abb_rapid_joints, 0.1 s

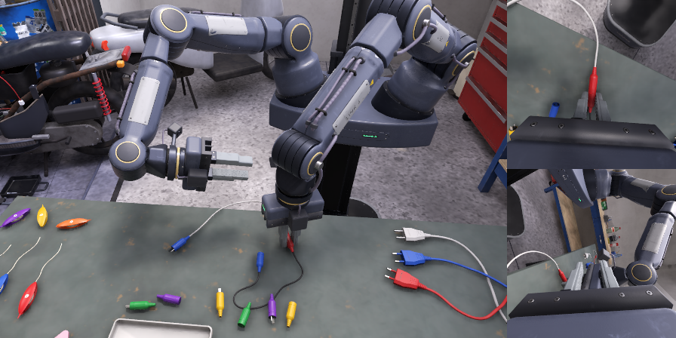R joints 40 65 34 62 15 99 -22, 494 -211 140, -35 92 -20, 8 24 97, 32. L joints -38 77 -19 57 2 58 58, 548 -102 12, 0 -1 -100, -46 89 0, 13. Torso joints 512. Camera 1035 -61 597, -75 -18 -63, -24 97 0
T_ROB_R: MoveAbsJ [39.7,64.5,33.5,62.1,15.0,98.8,-21.7], vmax, fine, tool0;
T_ROB_R: g_MoveTo 32.2;
T_ROB_L: MoveAbsJ [-38.0,77.1,-18.7,56.8,1.8,57.6,58.2], vmax, fine, tool0;
T_ROB_L: g_MoveTo 13.0;
Set_torso [511.7];

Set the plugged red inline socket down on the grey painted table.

T_ROB_L: MoveAbsJ [-38.0,77.2,-18.7,56.7,1.8,57.6,58.3], vmax, fine, tool0;
T_ROB_L: g_MoveTo 32.0;
